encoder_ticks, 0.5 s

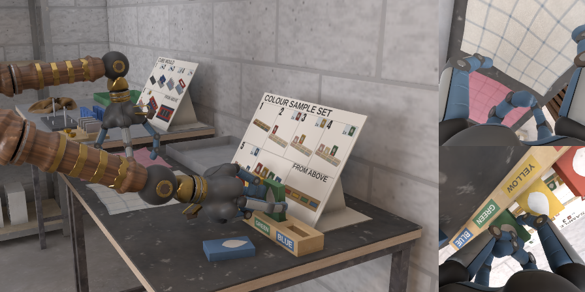R joints 82 47 -111 74 43 9 4, 788 -456 79, 94 20 -29, 28 7 96, 0, tips 0 21 146, 27 -1 182, 0 -23 108, -47 -2 181. L joints -96 42 101 106 -41 -88 73, 531 4 73, 11 2 -99, -8 -100 -3, 94, tips 0 139 161, 67 0 179, 0 26 113, -67 0 179. Torso joints 511. Base. Camera 374 -1431 487, 28 92 -26, 96 -30 -1
2980,2579,782,2895,2543,2154,2094,0,0,21,146,27,-1,182,0,-23,108,-47,-2,181,951,2531,3195,3253,1578,1044,2880,94,0,139,161,67,0,179,0,26,113,-67,0,179,511,0,0,2048

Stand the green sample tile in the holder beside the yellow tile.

2965,2574,781,2869,2541,2172,2099,0,0,31,134,16,1,177,0,-25,111,-38,0,179,951,2531,3195,3253,1578,1044,2880,94,0,138,161,67,0,179,0,26,114,-67,0,179,511,0,0,2048
